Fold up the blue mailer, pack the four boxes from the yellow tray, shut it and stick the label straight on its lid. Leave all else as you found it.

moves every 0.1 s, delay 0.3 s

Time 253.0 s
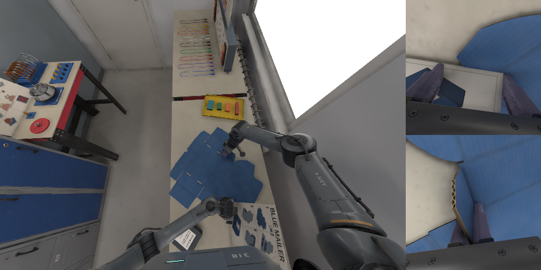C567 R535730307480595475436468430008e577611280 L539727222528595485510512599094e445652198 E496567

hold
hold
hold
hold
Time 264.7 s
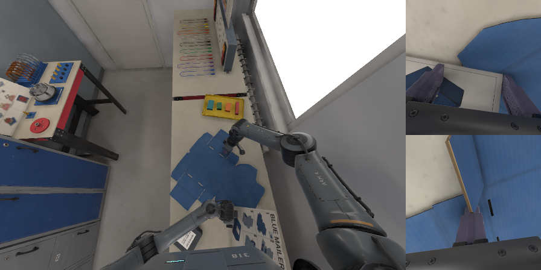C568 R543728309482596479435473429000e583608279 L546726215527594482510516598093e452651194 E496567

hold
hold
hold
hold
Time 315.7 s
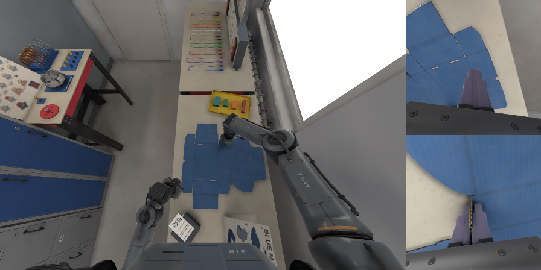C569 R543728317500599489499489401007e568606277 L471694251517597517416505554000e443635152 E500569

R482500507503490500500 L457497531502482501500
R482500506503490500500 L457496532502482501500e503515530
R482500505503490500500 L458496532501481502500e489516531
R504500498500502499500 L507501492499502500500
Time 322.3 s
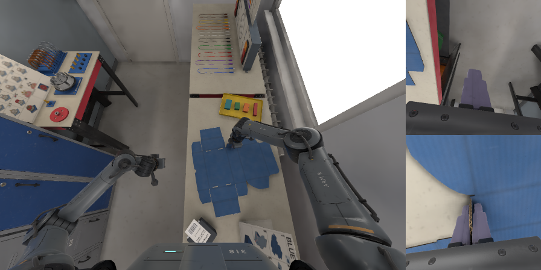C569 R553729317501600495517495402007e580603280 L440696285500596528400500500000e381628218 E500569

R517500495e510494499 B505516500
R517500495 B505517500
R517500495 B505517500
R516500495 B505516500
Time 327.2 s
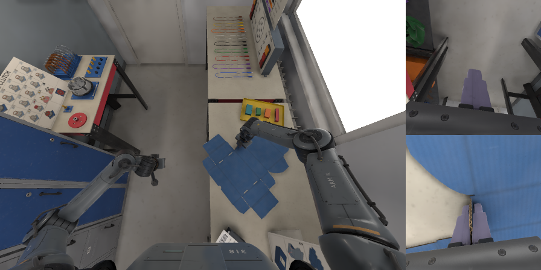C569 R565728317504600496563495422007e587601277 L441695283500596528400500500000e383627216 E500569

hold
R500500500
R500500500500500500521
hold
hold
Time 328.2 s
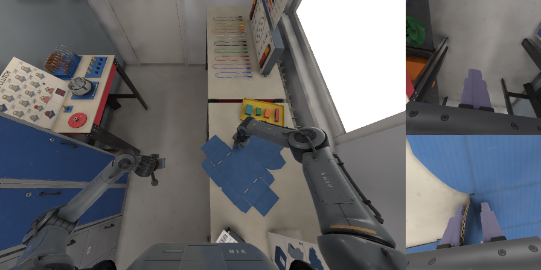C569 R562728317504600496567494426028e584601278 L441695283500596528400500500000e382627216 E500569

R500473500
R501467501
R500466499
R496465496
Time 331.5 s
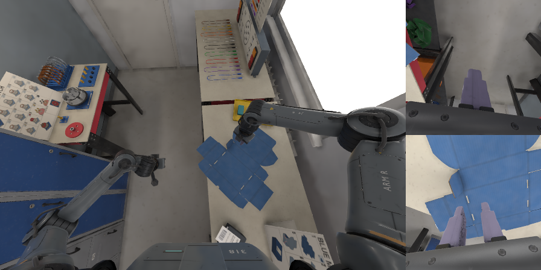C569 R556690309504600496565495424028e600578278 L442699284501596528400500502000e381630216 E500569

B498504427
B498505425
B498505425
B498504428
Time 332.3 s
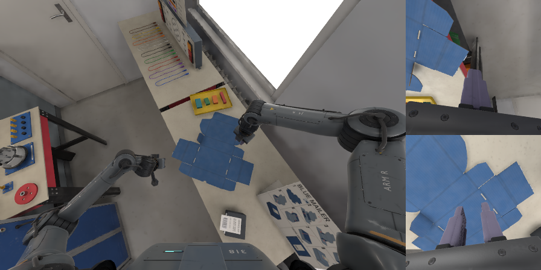C568 R559688314504600496565495424028e603576284 L445696289501596528400500502000e384628220 E500569

B499502469
B499501481
hold
hold
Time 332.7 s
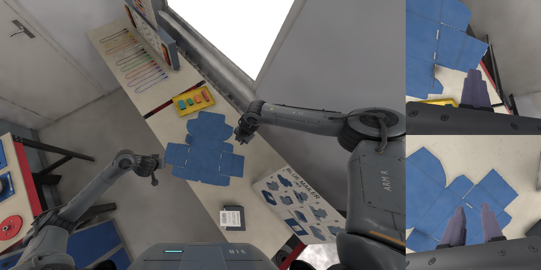C569 R559688311504600496566495425028e604576280 L445697285500596528400500501000e385629217 E500569

hold
hold
hold
hold
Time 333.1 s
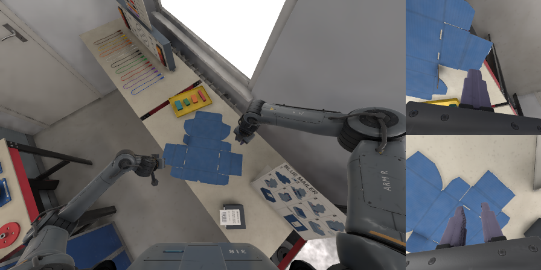C568 R555684311504600496566495425028e601572279 L441693285500596528400500501000e382625218 E500569

R498501500
R493503498501502501500
R486507497502504503500
R479510495502505505500e500514498
R473511494502507506500e499521497
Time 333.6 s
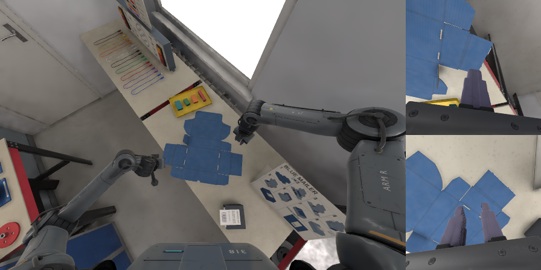C568 R554685311504600496566495425028e601573279 L441693285500596528400500501000e381625218 E500569

R467512492503510507500e500524495
R462514491503513508500e500527493
R459514490503515510500e498530492
R457512490503518511500e499531490
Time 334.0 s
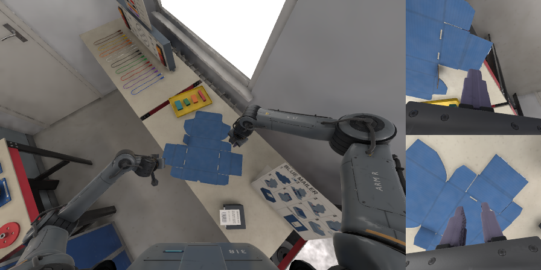C568 R544689309496600500558502419028e601578278 L441693285500596528400500501000e382625218 E500569

R456510490502521512500e499534487
R456508490501524513500e499537483
R459505491501527513500e499537480
R464503493500530513500e500537477
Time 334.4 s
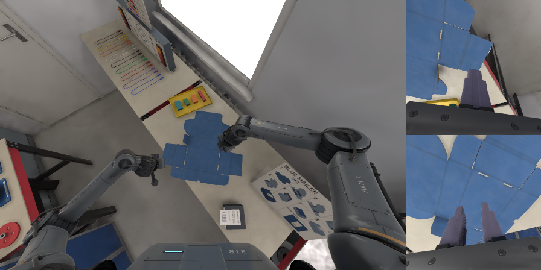C568 R526695305482598507535513407028e600591275 L441693285500596528400500501000e382625218 E500569

R471502495498532513500e500537474
R478502497497534512500e500536471
R485502498497535511500e500533469
R493502499496536510500e500531467
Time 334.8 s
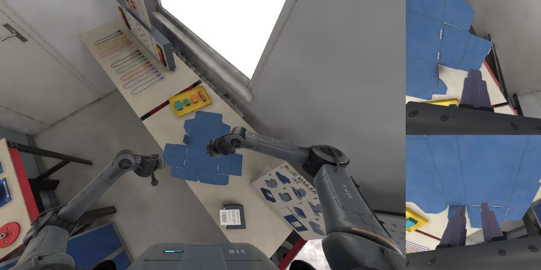C568 R509697302469593518490515402028e599607267 L441693285500596528400500501000e382625218 E500569

R502503500495536509500e501528466
R510505499494536508500e501525465
R516507498494535507500e501522465
R520509497494533505500e501519467
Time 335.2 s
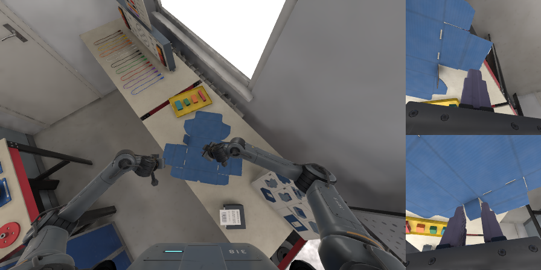C568 R504698301467589530438504421028e598622254 L441693285500596528400500501000e382625218 E500569

R523509495494531504500e501515469
R524509494495528503500e501512471
R524510493495525502500e501510474
R522509493496522501500e500508478
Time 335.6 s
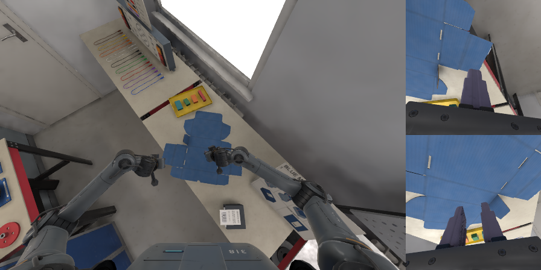C568 R511701300476590537408491463028e598632239 L441693285500596528400500501000e382625218 E500569

R519507493497518500500
R515505494497513500500
R511504496498509500500
R506502498499505500500
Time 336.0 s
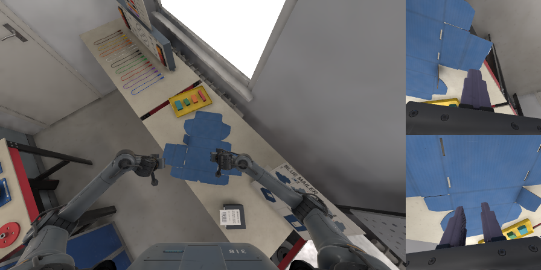C568 R521705297487592537401487500028e598637227 L441693285500596528400500501000e382625218 E500569

hold
hold
hold
hold
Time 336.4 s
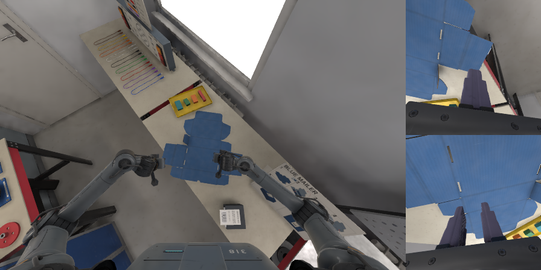C568 R525706295492593535402487512028e598638223 L441693285500596528400500501000e382625218 E500569

R487519506494501496540 L506510518498503497500
R474537512487502493540 L511520536497505494500
R466541515485502494540 L511522544497506493500
R471539512485501495540 L513523542496506493500
R479537510488500497540 L515524541496506493500
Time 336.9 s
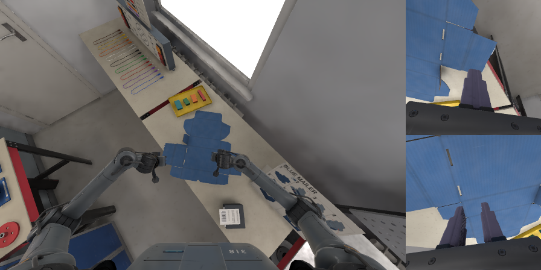C568 R522712297496595529401491514028e594640225 L443696290504597526400503504000e383626220 E500569

R485532512492500499540 L514523542497506493500
R493526507495501500532 L513523541497507493500
R498519502 L513523540497506493500
R500514500500500500500 L513525535497504494500
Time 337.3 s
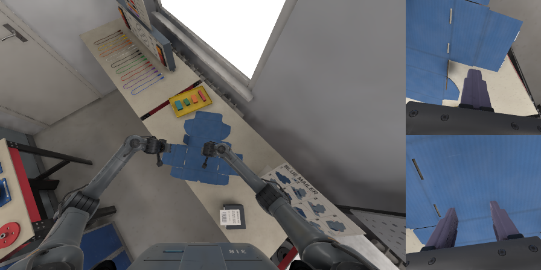C568 R510729303501599510401500516062e568642237 L449706309516597519402514512000e393630232 E500569

R500509500 L513527530498503496500
L511529525498502497500
R501501500 L510529520498501498500
L506519512
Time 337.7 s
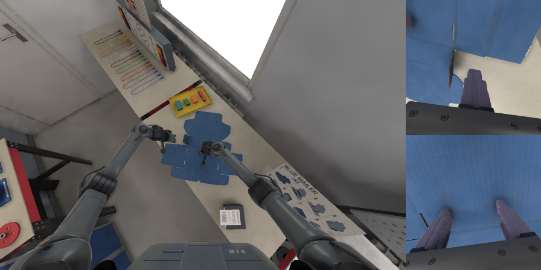C568 R509737304502600507401500516082e560639243 L455717325527596512405524519000e407629248 E500569

L501507503500500500500
hold
L498501499
hold
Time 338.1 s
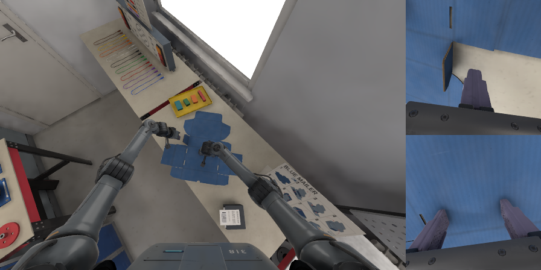C568 R509737304502600507401500516087e560639243 L459727332530595510406527520000e422625261 E500569

hold
R500502500
R500504500
R500505500
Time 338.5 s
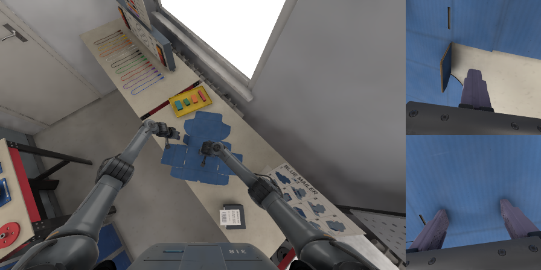C568 R509738304501600507401500516086e560639243 L458727332530595510406527520000e422625261 E500569

R500507500
R500508500
hold
hold
R500508498 L511501500502500497500
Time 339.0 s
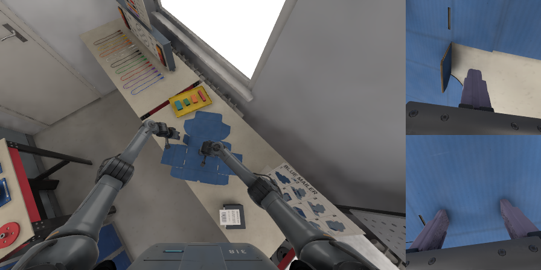C568 R509738304501600506401500516086e559639243 L459727332530595510406527520000e422625261 E500569

R499508497 L523502499504501495500
L528501497505501498500
L526498497506499501500
L525498495505499502500
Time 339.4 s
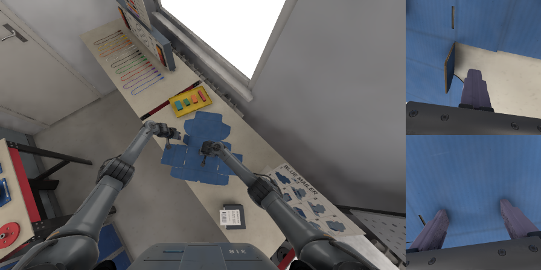C568 R509738304501600506401500516086e559639243 L462728332532594512407530521000e422626261 E500569

L524500494504499503500
L524505495
L521510496
L516514497
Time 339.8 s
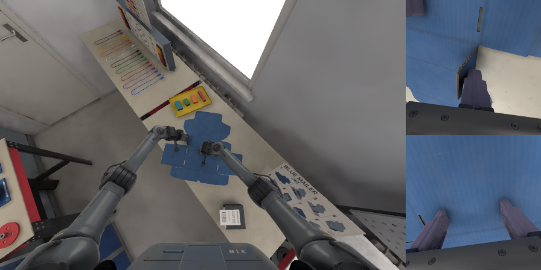C568 R509738304501600507401500516086e559639243 L474727331531593519406527523000e423631255 E500569

L511515497
L507513498
L504510498
L502506499
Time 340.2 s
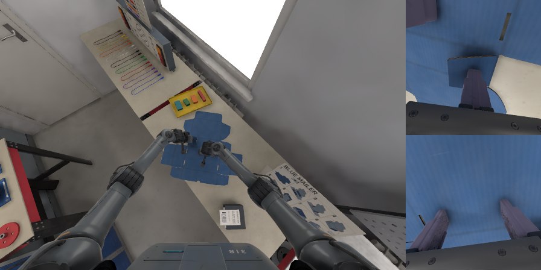C568 R509738304501600507401500516086e559639243 L482732329530593520406526523000e429632254 E500569

hold
hold
L498500498
L490492496498500501500
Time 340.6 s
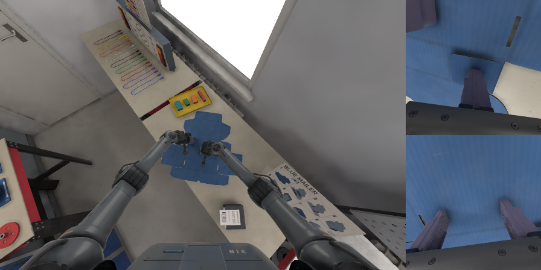C568 R509738304501600507401500516086e559639243 L484736329530593520406525522000e434632256 E500569

L481484493496500501500
L475483486495500501500
L475487477495500501500e469502487
L479492467494500501500e470504482
L483495461494500502500
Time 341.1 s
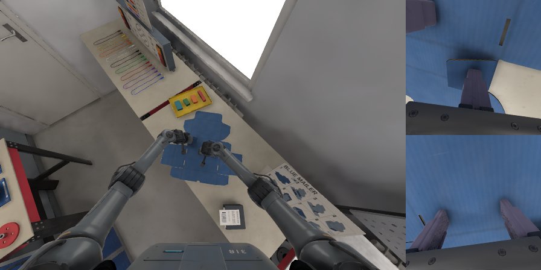C568 R509738304501600507401500516086e559639243 L480732328529594518406525522000e429632254 E500569

L489498453495500502500
L493499448496500502500
L495500446496500503500
L498500447496500503500
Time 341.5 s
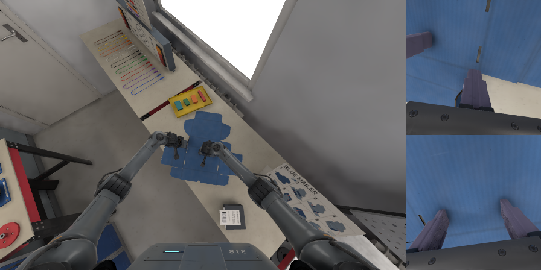C568 R509738304501600507401500516086e559639243 L471728315527596510405525520000e416635246 E500569

L502501448497500503500
L507503448497500504500
L512504449498500504500
L515504451499500504500
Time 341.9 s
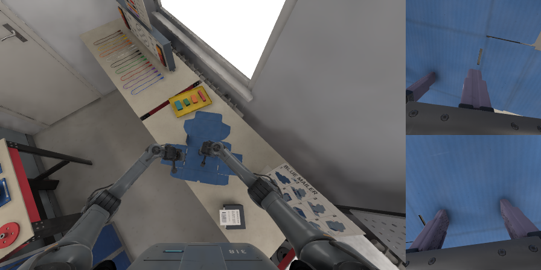C568 R509738304501600507401500516086e559639243 L469727292523597505404522518000e407638231 E500569

L516504451499499505500e499503480
L518505454499499505500
L524509462499500505500
L528511471499500506500
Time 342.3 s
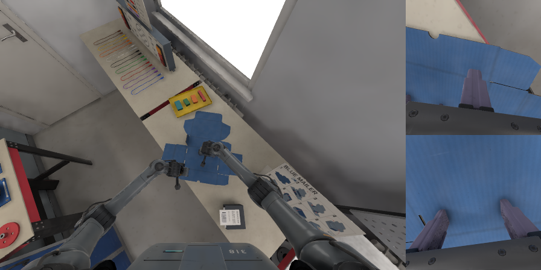C568 R509738304501600507401500516086e559639243 L474728270517599503403516518000e404640219 E500569

L519507485
L505503496
L498500500
L500500499500500500500
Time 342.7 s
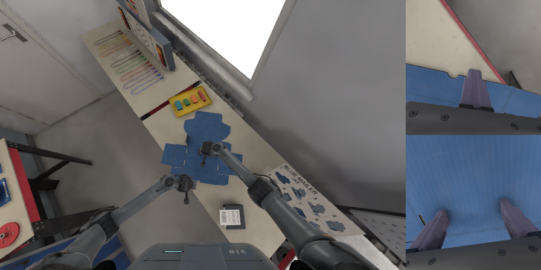C568 R509738304501600507401500516086e559639243 L484732253509600501402508516000e409643214 E500569

hold
L499500500
L499501500
R500510496 L499508502500500502500
